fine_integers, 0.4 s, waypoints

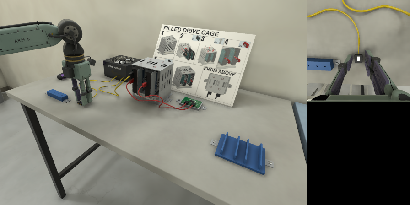R 638 151 24, -1 0 -100, -7 -100 0, 34. Base. Camera 202 -330 368, 80 32 -51, 40 -92 4
63817,15115,2439,31379,-1106,-113,3429,0,0,0

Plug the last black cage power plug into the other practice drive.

63806,15150,1751,31384,-980,-59,1827,4,3,0
